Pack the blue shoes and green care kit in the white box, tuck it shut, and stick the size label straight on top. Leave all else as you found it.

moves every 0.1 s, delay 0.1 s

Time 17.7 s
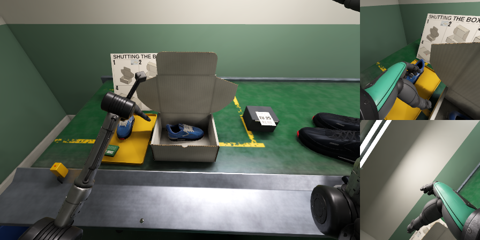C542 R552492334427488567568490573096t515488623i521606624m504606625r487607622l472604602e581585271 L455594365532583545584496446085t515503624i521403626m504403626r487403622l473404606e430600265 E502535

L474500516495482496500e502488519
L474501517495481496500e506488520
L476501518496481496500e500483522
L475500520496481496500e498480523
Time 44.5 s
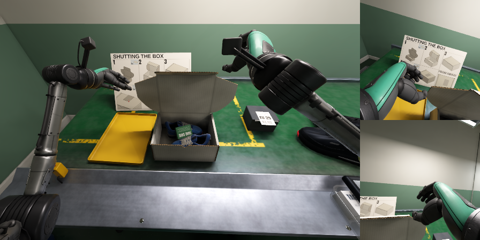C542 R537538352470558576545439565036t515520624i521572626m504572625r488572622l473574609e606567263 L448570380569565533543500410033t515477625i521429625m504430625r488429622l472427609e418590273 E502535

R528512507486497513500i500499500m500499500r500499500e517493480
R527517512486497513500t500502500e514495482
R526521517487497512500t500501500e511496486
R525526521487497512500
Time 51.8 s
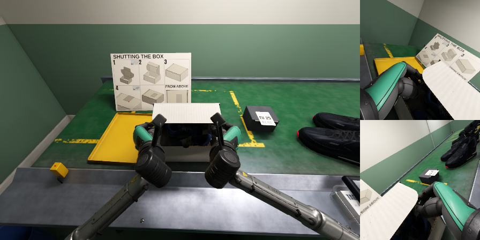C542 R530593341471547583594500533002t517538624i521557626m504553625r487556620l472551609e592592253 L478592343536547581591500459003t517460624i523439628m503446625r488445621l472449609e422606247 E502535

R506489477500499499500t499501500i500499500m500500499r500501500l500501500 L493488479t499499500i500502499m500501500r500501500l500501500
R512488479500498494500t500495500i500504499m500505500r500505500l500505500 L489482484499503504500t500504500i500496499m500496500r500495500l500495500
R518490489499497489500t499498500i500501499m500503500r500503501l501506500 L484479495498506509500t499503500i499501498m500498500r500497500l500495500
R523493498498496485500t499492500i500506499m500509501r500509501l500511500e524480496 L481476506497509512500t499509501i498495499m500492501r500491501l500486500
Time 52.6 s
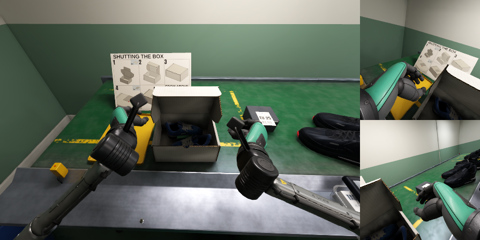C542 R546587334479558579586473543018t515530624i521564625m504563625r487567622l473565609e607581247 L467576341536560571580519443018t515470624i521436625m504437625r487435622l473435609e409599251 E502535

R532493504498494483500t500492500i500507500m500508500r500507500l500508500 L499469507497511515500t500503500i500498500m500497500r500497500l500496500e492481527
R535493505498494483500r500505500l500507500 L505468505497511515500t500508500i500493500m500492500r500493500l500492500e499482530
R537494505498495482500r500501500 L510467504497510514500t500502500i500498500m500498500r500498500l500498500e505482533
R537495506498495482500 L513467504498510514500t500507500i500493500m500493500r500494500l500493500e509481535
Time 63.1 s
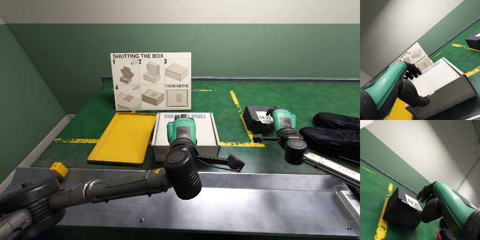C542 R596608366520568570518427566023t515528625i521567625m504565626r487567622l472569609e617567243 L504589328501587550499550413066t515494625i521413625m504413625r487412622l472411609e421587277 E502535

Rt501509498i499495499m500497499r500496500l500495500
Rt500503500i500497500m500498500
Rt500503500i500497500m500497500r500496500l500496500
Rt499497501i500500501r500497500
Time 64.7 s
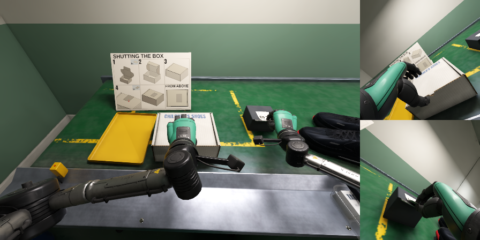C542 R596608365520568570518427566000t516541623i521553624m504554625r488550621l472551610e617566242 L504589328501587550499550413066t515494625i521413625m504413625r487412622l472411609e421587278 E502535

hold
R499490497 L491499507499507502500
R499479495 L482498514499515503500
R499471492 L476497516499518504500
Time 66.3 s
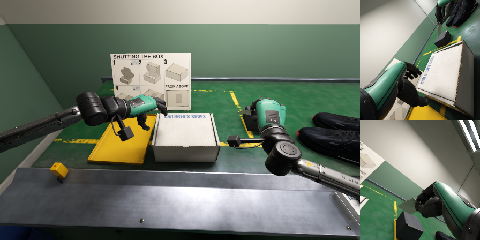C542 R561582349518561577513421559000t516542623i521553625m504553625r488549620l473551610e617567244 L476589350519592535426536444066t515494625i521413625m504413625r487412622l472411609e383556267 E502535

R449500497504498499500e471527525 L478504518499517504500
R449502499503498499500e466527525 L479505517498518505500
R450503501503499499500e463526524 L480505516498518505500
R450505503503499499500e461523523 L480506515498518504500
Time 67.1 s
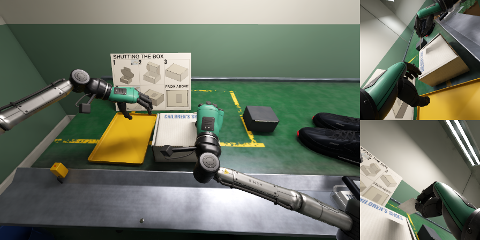C542 R517584349517553583508415552000t516542623i521553625m504552625r488549620l473551610e587588264 L459593364522595520404525489066t515494625i521413625m504413625r487412622l472411609e392556278 E502535

hold
Ri499492497m501494497l500499500
L501499499500500500500
hold
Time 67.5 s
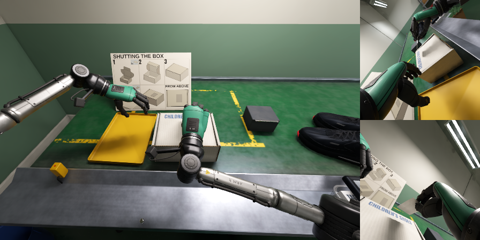C542 R509585350516551584507414551000t516542623i521553625m504552625r488549620l472550610e580589267 L456593366522596517403522498066t515494625i521413625m504413625r487412622l472411609e396556282 E502535

hold
hold
R500500499
Lt505498500i500496500m500499500
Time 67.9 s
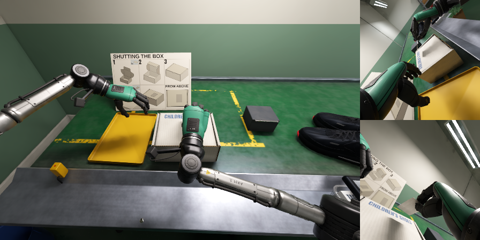C542 R510585350516551584507414551000t516542623i521553625m505552625r488549620l472550610e580589266 L456593366522596517403523498066t515494625i521413625m504413625r487412622l472411609e396556282 E502535

Lt531480499i501484498m500490501r500496500l500499499
Lt552456486i503461487m500467498r499484499l498494498
Lt550434468i505455478m500446486r498465493l492479489
Lt519425455i504466479m500451481r496452478l489471482
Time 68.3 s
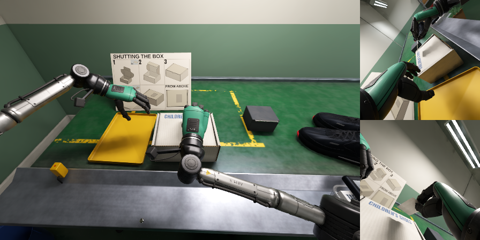C542 R509585350516551584507414551000t516542623i521553625m505552625r488549620l472550610e580589266 L456593366522596517403523498064t556467620i523386619m504392626r487402622l472409609e396556282 E502535

Lt488440460i502483486m500471483r496462479l490471476
Lt481466477i501491492m500489491r498480484l494481482
Lt491490493i501494494m500492492r499492492l497492491
Lt495497499r500499498l499497497
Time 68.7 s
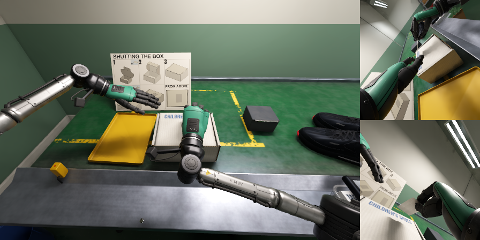C542 R509585350516551584507414551000t516542623i521553625m505552625r488549620l472550610e580589267 L456593366522596517403523498029t560400576i526360601m504352608r483357600l461380589e396556282 E502535

R501505500499499499500 L504503502t497498500i501497497r500501500l499498497
R502514500499497497500 L511508506i500498497r500497496
R502519499499495496500 L517512509i500497497
R502520498499495496500 L519513510i500500499l500501500
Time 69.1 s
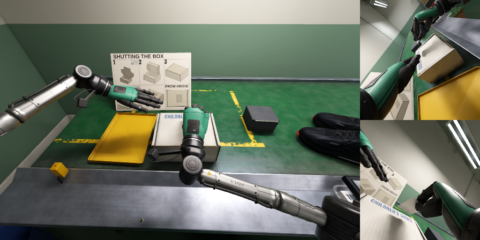C542 R510588350515552584504414552000t516542623i521553625m505552625r488549620l472550610e582589266 L458595367522596517403523498030t556396575i527356597m504346602r483360604l460377585e398557283 E502535

R501517496499497497500 L518513510i500501500l500501501
R500515495 L517513510501501501500i500501501
R499514494e501501497 L513510507r499497496
R500514494 L507504503
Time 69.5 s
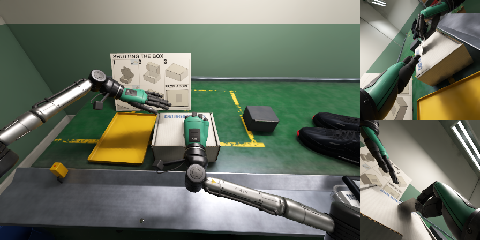C542 R510595349514552584498415553000t516542623i521553625m505552625r488549620l472550610e584590263 L466601371522596516403522499029t556396574i527357597m504346602r483358602l460377585e405559288 E502535

R500509496
R500505498
hold
hold
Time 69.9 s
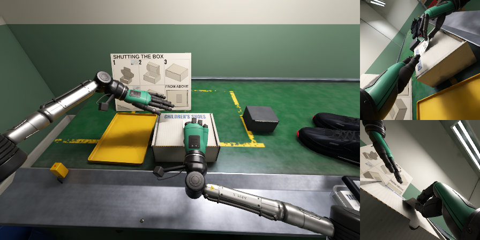C542 R510600347514552584498415553000t516542623i521553625m505552625r488549620l472550610e584591262 L467602372522596517402522499030t556396574i527357597m504346602r482358602l460377585e407559289 E502535

hold
hold
R500499499
hold
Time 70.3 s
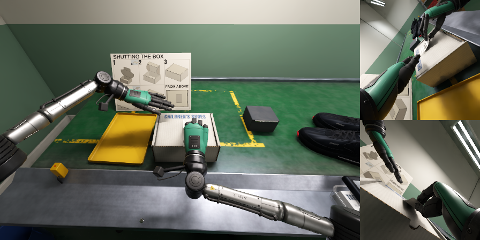C542 R510600347514552584498415553000t516542623i521553625m505552625r488549620l472550610e584591262 L467602372522596517402522499030t556396574i527357597m504346602r482358602l460377585e407559289 E502535

R500499500
hold
hold
hold
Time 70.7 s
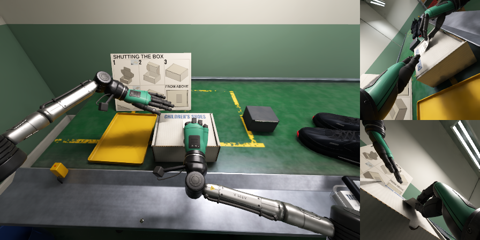C542 R510600347514552584498415553000t516542623i521553625m505552625r488549620l472550610e584591262 L467602372522596517402522499030t556396574i527357597m504346602r482358602l460377585e407559289 E502535

L516500492
L531501483
L538501480e495503496
L535501481500500499500e497501498
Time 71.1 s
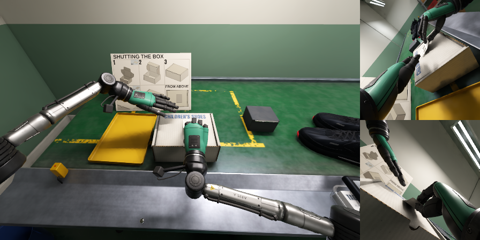C542 R510600347514552584498415553000t516542623i521553625m505552625r488549620l472550610e584591262 L474602369521596517402522499030t556396574i527357597m504346602r482358602l460377585e406560288 E502535

L526506486
L516512491
L507517495
L502517498
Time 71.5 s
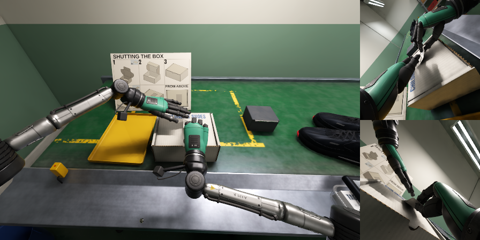C542 R510599347514552584498415553000t516542623i521553625m505552625r488549620l472550610e584591262 L485605363522596517403522499030t556396574i527357597m504346602r482358602l460377585e406562287 E502535

L500517500
L499516500
L498514500
L498511499
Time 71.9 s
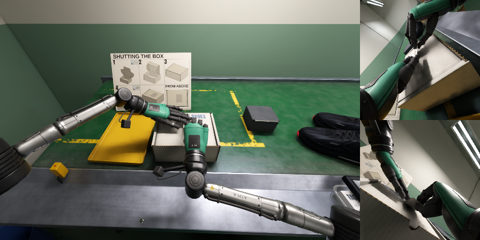C542 R510599347514552584498415553000t516542623i521553625m505552625r488549620l472550610e584591262 L485612362522596517403523499030t556396574i527357597m504346602r482358602l460377585e407565286 E502535

L499509499i500501501m500502502r500497496
hold
Li501503504
Lm501504504r501499497
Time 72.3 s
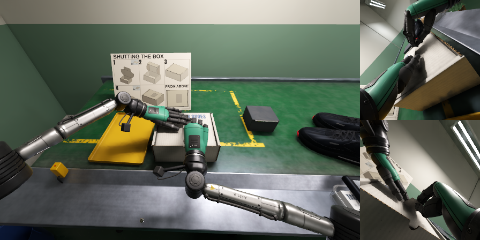C542 R510600347514552584498415553000t516542623i521553625m505552625r488549620l472550610e584591262 L485614363524595517403525499032t556396574i526354594m504344599r482356599l460377585e408567286 E502535

Li501504505m501505505r501499497
L499506500r501499496
Rt500509497i500494498m500495498 Lm501504504
R500498501t500503499i500498499m500498499 Lm501506507
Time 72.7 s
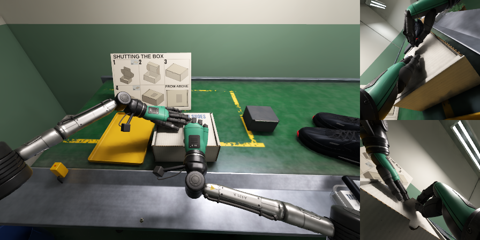C542 R510600347514552584498415553000t516542623i521553625m505552625r488549620l472550610e584591262 L485614363525595517403526499032t555396574i527354594m504344598r482355597l460377585e408567286 E502535

R500496502t500499500i500501500m500501500r500501500 L499506499i501505506m501507509r500500499
R500496502t500499500m500502500r500502500l500502500 Li501506507m501508509r500501503
R500497502t500498500i500502500m500502500r500503500l500503500 Lm501507508
R500497502t500498500i500503500m500503500r500503500l500504500 Li501507507r500502504
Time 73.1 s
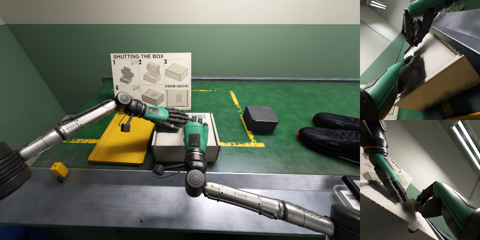C542 R510598348514552584498415553000t516540624i521554625m505553625r488550620l472550610e584591263 L485614363525595517403526499032t555396574i527354594m504344599r483355596l460377585e408567286 E502535

Rt500494500i500507500m500507500r500508500l500506500 Li501507507r499500500
R500499501t499489500i500509500m500509500r500509500l500512500 Li501507508
R500499500t499488500m500508500r500510501l500510500 Lm502506508
R500500497t498489500r500508501 Lm502507508
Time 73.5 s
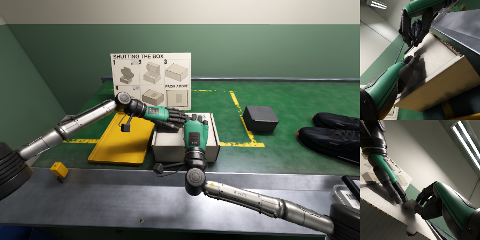C542 R510598348514552584498415553010t516534624i521560625m505560625r488557620l472557609e584590263 L485614363525595517403526499031t555396574i526355595m504345599r482356598l460377585e407567286 E502535

R501500493t498493500l500505500 Li501508509m502508509
R500500490 Lm501507508
R500499488t498500499 Lm500508509
R500498484t498502499 Lm499509509
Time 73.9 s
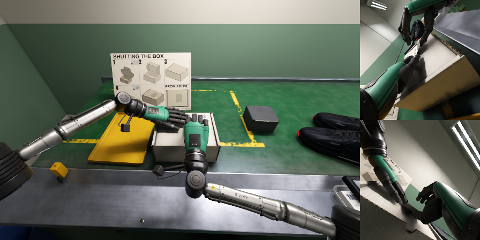C542 R510598345514552584498415553026t516523624i521564625m505564625r488565621l472567610e585591261 L486614362526595517404527499031t555396574i529355595m506345600r482355597l460377585e407567286 E502535

R500498481t498503500 L498507501i498508508m499508508
R500499480t498504500e505501495 Lm500508508
R500500483t500505500 Li497508508m500508509
R500500490t501504500 Li497509508m500508509
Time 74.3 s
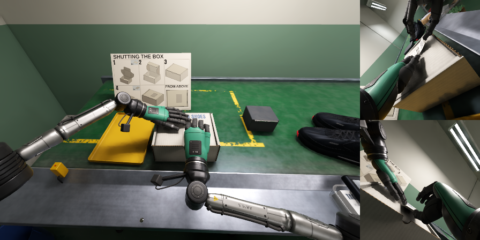C542 R510597339514552584498415553023t514525624i521564625m505564625r488565621l472567610e586592260 L486614363526595517404527500030t555396574i529356596m505346601r482355597l460377585e408567286 E502535

Li497509509
Li497509509
Li497509509m499507508
Lm499507507
Li497509510m499506507
R499502502 Lm500507507
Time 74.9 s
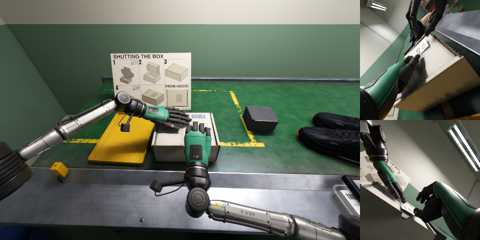C542 R510597336514552584498415553019t515529624i521564625m505564625r488565621l472567610e587592259 L486614362526595517404527500029t555396574i527357596m504346602r482355597l460377585e408567286 E502535

R499502503
Li497509509m500508508
Lm500507507
Lm500508507
